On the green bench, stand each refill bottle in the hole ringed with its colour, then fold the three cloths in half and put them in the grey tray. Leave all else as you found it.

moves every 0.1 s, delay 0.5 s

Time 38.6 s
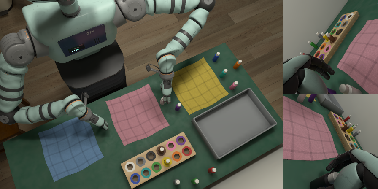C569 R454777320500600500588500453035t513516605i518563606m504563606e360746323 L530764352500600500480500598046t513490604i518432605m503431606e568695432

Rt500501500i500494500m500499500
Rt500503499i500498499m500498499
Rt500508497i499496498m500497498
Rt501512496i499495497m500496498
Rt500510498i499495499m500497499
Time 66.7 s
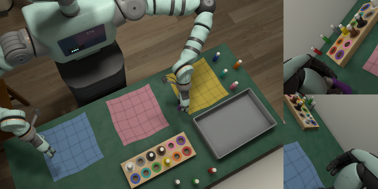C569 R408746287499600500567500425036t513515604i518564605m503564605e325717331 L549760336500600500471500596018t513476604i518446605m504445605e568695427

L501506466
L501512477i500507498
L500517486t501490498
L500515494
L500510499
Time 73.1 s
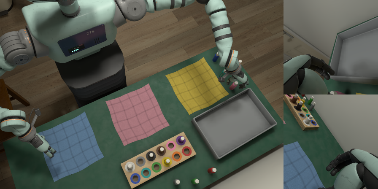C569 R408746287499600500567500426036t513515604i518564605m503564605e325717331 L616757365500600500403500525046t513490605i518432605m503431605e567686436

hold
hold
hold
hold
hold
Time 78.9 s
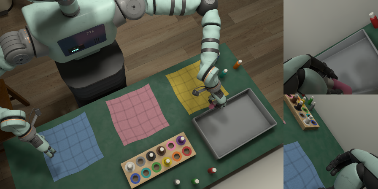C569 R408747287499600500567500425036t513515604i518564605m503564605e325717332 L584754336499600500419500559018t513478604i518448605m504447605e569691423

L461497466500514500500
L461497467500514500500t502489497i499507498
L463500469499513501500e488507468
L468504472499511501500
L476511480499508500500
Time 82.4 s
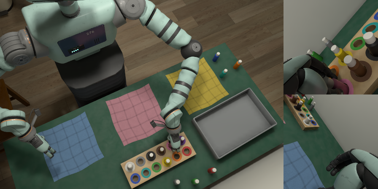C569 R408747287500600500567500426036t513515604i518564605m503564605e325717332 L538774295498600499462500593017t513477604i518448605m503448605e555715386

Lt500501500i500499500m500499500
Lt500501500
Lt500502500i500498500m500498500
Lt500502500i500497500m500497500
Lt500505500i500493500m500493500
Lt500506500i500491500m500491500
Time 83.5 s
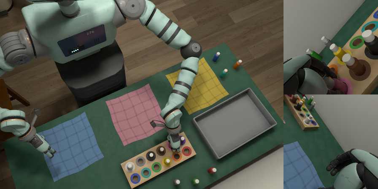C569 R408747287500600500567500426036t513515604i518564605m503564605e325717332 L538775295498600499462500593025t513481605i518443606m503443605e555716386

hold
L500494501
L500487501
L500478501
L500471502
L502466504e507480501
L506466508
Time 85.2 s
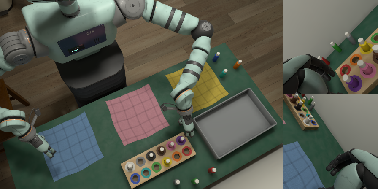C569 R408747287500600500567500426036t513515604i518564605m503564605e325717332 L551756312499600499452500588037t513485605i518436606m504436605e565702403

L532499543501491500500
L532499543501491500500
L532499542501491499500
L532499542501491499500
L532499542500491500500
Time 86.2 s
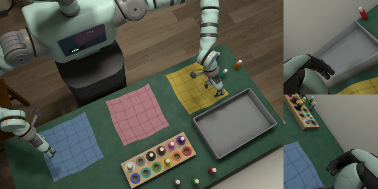C569 R408747287500600500567500426036t513515604i518564605m503564605e325717332 L587757358499600500425500567046t513490605i518431606m503431605e565681441

L522508530500494499500
L514514520501496499500
L507514510
L502512504500500500500
hold
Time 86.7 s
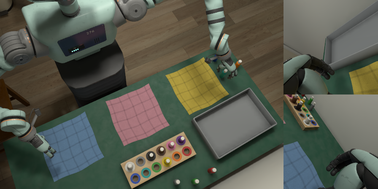C569 R408746287499600500567500426036t513515604i518564605m503564605e325717331 L605757381499600500415500553046t513490605i518431606m503431605e560670449

L498500500
hold
hold
hold
hold
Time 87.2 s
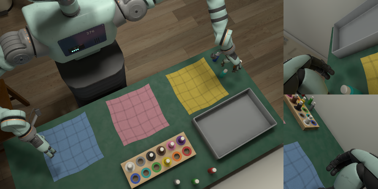C569 R408746287499600500567500426036t513515604i518564605m503564605e325717331 L613764390500600500412500548046t513490605i518431606m503431605e561672449

hold
L499499500
hold
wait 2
L499502501
L499506501
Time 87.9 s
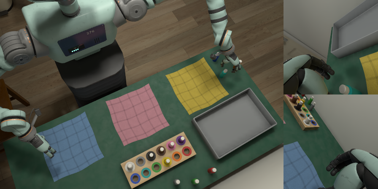C569 R408746287499600500567500426036t513515604i518564605m503564605e325717331 L613764390500600500412500548046t513490605i518431606m503431605e561673449

L499512501500499500500
L499516501
L500518501
L500517500
L499513500
L499509501e502505496
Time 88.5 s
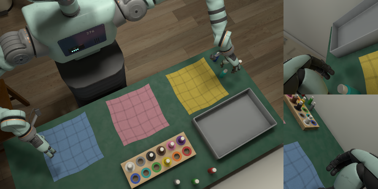C569 R408746287499600500567500426036t513515604i518564605m503564605e325717331 L612766390500600500412500548046t513490605i518431606m503431605e561674449

hold
L499499500
hold
hold
Lt500496500i500503500m500503500
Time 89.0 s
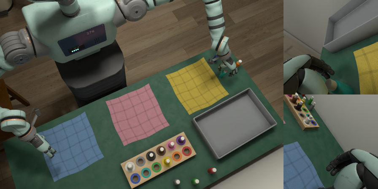C569 R408746287499600500567500426036t513515604i518564605m503564605e325717331 L613775390500600500412500547046t513490605i518431606m503431605e563681447

Lt500494500i500505500m500505500
Lt500494500m500505500
Lt500495500i500506500m500505500
Lt500496500i500507500m500505500
Lt500496500i500507500m500505500
Lt500496500i500507500m500505500
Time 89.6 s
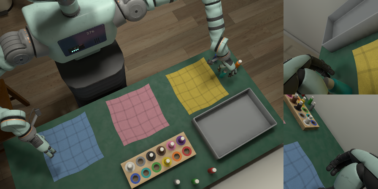C569 R408746287499600500567500426036t513515604i518564605m503564605e325717331 L613777390500600500412500547043t513488605i518433606m504433605e564682446

Lt500496500i500507500m500505500
Lt500496500i500507500m500505500
Lt500495500i500507499m500505500
Lt499500500i500502499m500505500
Lm500505500
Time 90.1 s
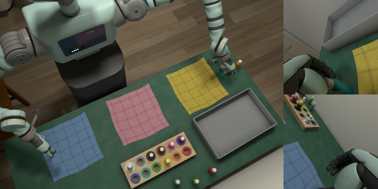C569 R408746287499600500567500426036t513515604i518564605m503564605e325717331 L613777390500600500412500547028t513481605i518442606m504441605e564682446

Lt500497499i500503499m500501500
Lt501491498i500505499
Lt501487497i499507498m500501499
Lt501489498
Li499507498m500503498
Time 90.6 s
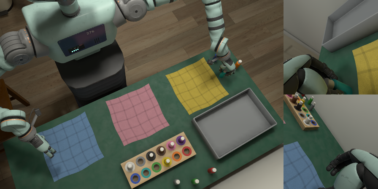C569 R408746287499600500567500426036t513515604i518564605m503564605e325717331 L613777390500600500412500547020t512480605i518448606m504447605e564682446

hold
hold
L499494501
L499488501
L499479500
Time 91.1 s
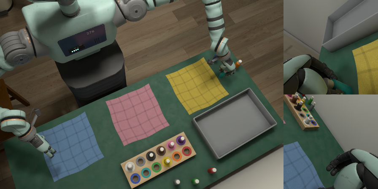C569 R408746287499600500567500426036t513515604i518564605m503564605e325717331 L613777390500600500412500547018t513478605i518449606m503447605e564682446

L499471500t501490498i500508498
L499465501
L498463500t501489497
L493465494500501500500
L487469485500503500500
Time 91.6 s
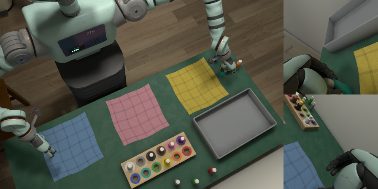C569 R408746287499600500567500426036t513515604i518564605m503564605e325717331 L612774390500600500412500547018t513478605i518449606m503447605e563680447

L478479475500505500500
L471490467500508500500i499508497
L468496463500509500500t501489497m500504499
L467498461500509501500t501488497i499509497
L467499461500510501500
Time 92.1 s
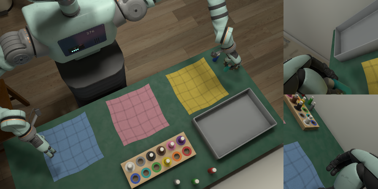C569 R408746287499600500567500426036t513515604i518564605m503564605e325717331 L611756388500600500412500548017t513478605i518449606m503447605e559669450

L466499461500510500500
L466498462500509500500
L467498461499509500500
L467499461499510500500
L467498462500510500500
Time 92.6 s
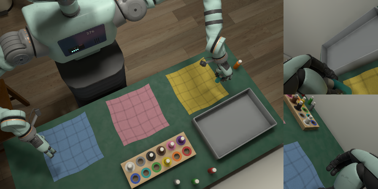C569 R408747287499600500567500426036t513515604i518564605m503564605e325717331 L595752369500600501421499561017t513478604i518449606m503448605e561671447

L466498462500509500500e506522468
L466499461500509501500e504521464
L467499461500510501500e502519463
L467498462500510500500
L467498462499509500500
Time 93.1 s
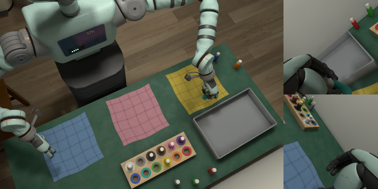C569 R408747287499600500567500426036t513515604i518564605m503564605e325717331 L577752347500600501433500574017t512478604i518449606m503448605e567684437

L467498462499509500500
L466499462500509500500
L467499462500509500500
L467498462499510500500
L467498462499510500500
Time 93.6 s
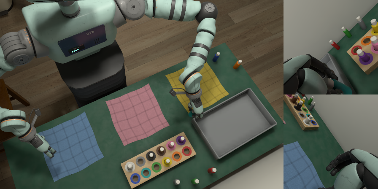C569 R408747287499600500567500425036t513515604i518564605m503564605e325717331 L558752325500600502447499585017t512478604i518449606m503448605e568695417

L467498462499509500500
L467498463499509500500
L468498463499509500500
L468499462499509500500
L468499462500510500500
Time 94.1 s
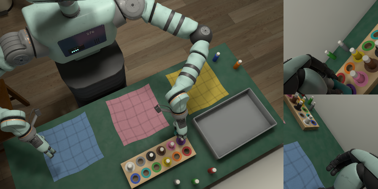C569 R408747287499600500567500425036t513515604i518564605m503564605e325717331 L540752303500600502463498593017t512478604i518449606m503448605e563702395

L468499463500510500500
L470501466499508500500
L474505470498507500500
L482513478499505500500
L490520487
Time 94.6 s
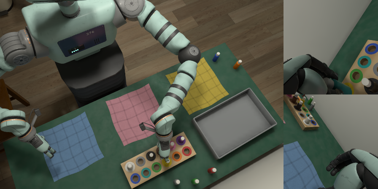C569 R408747287499600500567500425036t513515604i518564605m503564605e325717331 L522752282501600502480498598017t512478604i518449606m503448605e550706374

L496523495
L500523499
L501519501
L501512502
L501505502
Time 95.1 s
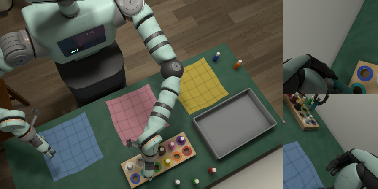C569 R408747287500600500567500425036t513515604i518564605m503564605e325717331 L508757265501600503493497600017t512478604i518449606m503448605e532707358

hold
hold
hold
hold
hold
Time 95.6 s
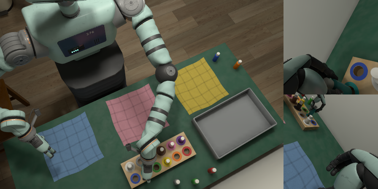C569 R408747287500600500567500426036t513515604i518564605m503564605e325717331 L507767264501600502493498600017t512478604i518449606m503448605e527713357

L501498502e500497500
L501498503e501497500
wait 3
L501500501499500502500
L501503501498500503500
L501506501498500502500
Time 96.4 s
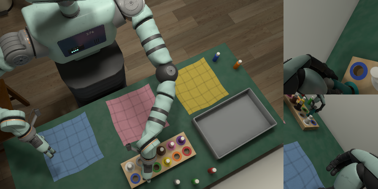C569 R408747287500600500567500426036t513515604i518564605m503564605e325717332 L508767264501600502493498600017t512478604i518449606m503448605e528712357

L501507501
L500508502
L499508502
L500507501
L500506501
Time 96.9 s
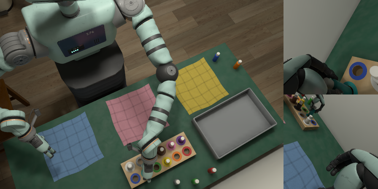C569 R408747287500600500567500426036t513515604i518564605m503564605e325717332 L508769264498600500493500600017t512478604i518449606m503448605e528713358

hold
L501499502
hold
hold
Lt501491498i499507497
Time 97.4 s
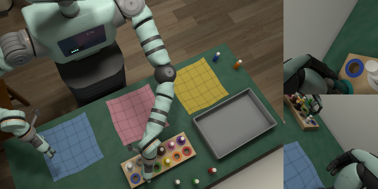C569 R408747287500600500567500426036t513515604i518564605m503564605e325717332 L508774264498600500493500600017t512478604i518449606m503448605e526716358

Lt500497499i500502499m500501499
Lt500501500i500499500m500499500
Lt500501500i500499500m500498500
Lt500501500i500498500m500498500
Lt500502500i500498500m500497500
Lt500505500i500493500m500494500
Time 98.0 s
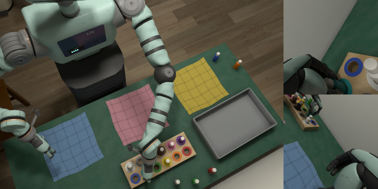C569 R408747287500600500567500426036t513515604i518564605m503564605e325717332 L508775264498600500493500600017t512478605i518449606m503448605e526716358

Lt500507500i500489500m500491500
Lt500504500
hold
Li499499500
hold
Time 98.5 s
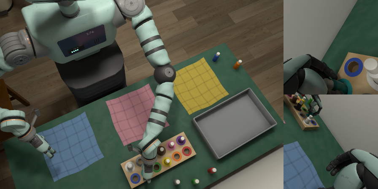C569 R408747287500600500567500426036t513515604i518564605m503564605e325717332 L508774264498600500493500600023t512481605i518446606m503444605e526716358

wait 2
L500494502
L500488502
L500479502
L500472502
L502468504
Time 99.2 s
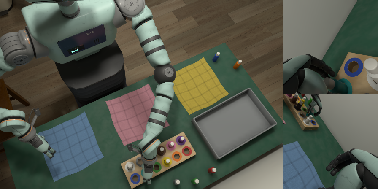C569 R408747287500600500567500426036t513515604i518564605m503564605e325717332 L508774264498600500493500600037t512486605i517437606m503436605e526716358

L504467507
L511474518500497500500
L518484530500494501500e531493520
L524493538501492501500
L527498543501491500500
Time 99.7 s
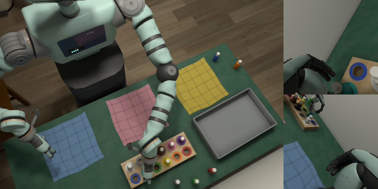C569 R408747287500600500567500426036t513515604i518564605m503564605e325717332 L508767264498600500493500600037t512486605i517437606m503436605e529713358

L528500544501490500500
L528499544501490500500
L528500545501490500500
L528500544501490500500
L528500544501490500500
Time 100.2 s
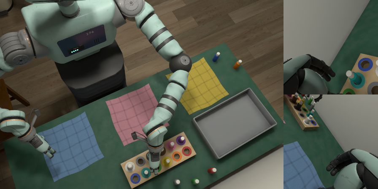C569 R408747287500600500567500426036t513515604i518564605m503564605e325717332 L515756275498600499486500599037t512486605i517437606m503436605e543708367

L528500544501490500500t501502500i500497500m501498500
L529500544501490500500t501504500i500495500m501495500
L528500544500490500500
L528499544500490500500t500503500m500497500e511483540
L528500544501490500500
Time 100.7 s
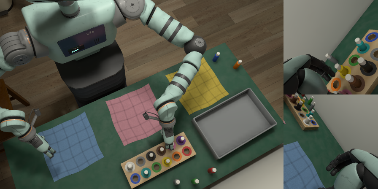C569 R408747287500600500567500426036t513515604i518564605m503564605e325717332 L530756299498600499467500595037t512486605i517437606m503436605e559707387

L528500544501490500500
L528500544501490500500
L528499544501491500500
L527499544501491500500
L527499543500490500500
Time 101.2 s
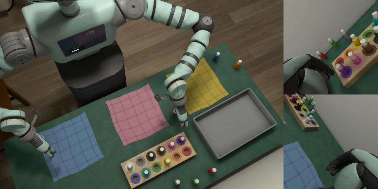C569 R408747287500600500567500426036t513515604i518564605m503564605e325717332 L545756322499600498450501587045t513489605i517432606m504432605e567701410

L527499543500490500500
L527499543501490500500
L527499543501490500500
L527499543501490500500
L527499543501490499500
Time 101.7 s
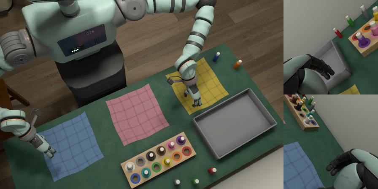C569 R408747287500600500567500426036t513515604i518564605m503564605e325717332 L561756346499600499436500576046t513490605i517432606m504431605e568689433

L527499543500490499500
L527499543500490500500
L527499543500490500500
L527499543501490500500
L527499544501490500500
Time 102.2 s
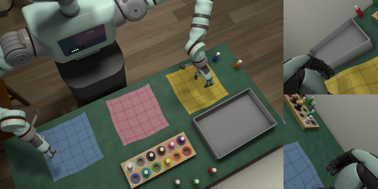C569 R408747287500600500567500426036t513515604i518564605m503564605e325717331 L576757370499600499422499563046t513490605i517432606m504431605e561672447

L526499543500491499500
L525499541500491499500
L523501537501491500500
L517508529501494500500
L511515519500497499500
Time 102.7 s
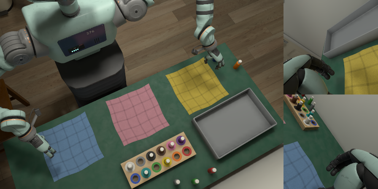C569 R408746287500600500567500426036t513515604i518564605m503564605e325717331 L591757393499600499412499547046t513490605i517432606m504431605e554659453

L505514509500498499500
L501510503
L499505501
hold
hold
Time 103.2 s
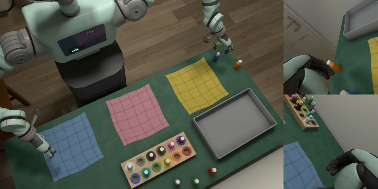C569 R408746287500600500567500426036t513515604i518564605m503564605e325717331 L604759413499600499406499533046t513490605i517432606m504431605e552656454

hold
hold
hold
hold
L499499500
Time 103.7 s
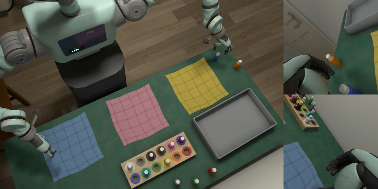C569 R408746287499600500567500426036t513515604i518564605m503564605e325717331 L606764416500600499405500531046t513490605i517432606m504431605e554660454

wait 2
L499502500
L499506500
L500512500501500500500
L500517500
L500518501
L499518500
L499514500
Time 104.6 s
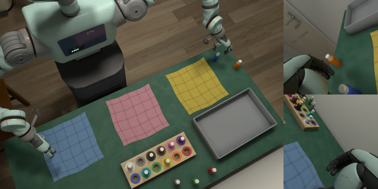C569 R408746287499600500567500426036t513515604i518564605m503564605e325717331 L606765415500600499405500531046t513490605i517432606m504431605e554661454

L499508501
L499503501
hold
hold
hold
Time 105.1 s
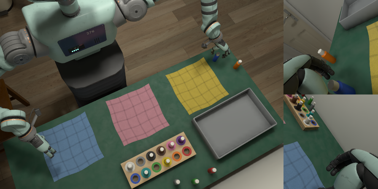C569 R408746287499600500567500426036t513515604i518564605m503564605e325717331 L606774415500600500405500531046t513490605i517432606m504431605e558668453

Lt500494500i500505500m500505500
hold
Li500505500m500505500
Lt500495500i500507500m500505500
Lt500496500i500507500m500505500
Lt500496500i500507500m500505500
Lt500496500i500507500m500505500
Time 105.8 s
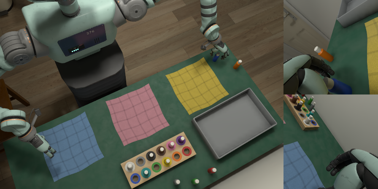C569 R408746287499600500567500426036t513515604i518564605m503564605e325717331 L606777415500600500405500531044t513489605i517433606m504432605e559670452

Lt500495500i500507500m500505500
Lt500495500i500507499m500505500
Lt500499500i500503499m500505500
Lm500505500
Lt500500499m500505500
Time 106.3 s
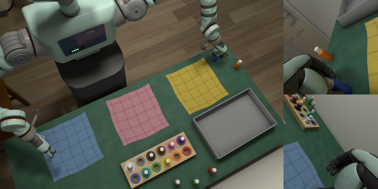C569 R408746287499600500567500426036t513515604i518564605m503564605e325717331 L606777415500600500405500531027t513481605i517443606m504441605e559670452

Lt500494499i500503500m500500499
Lt501489498i500505499m500500499
Lt501488498i500506498
Lm500502499
Li500507498m500503499
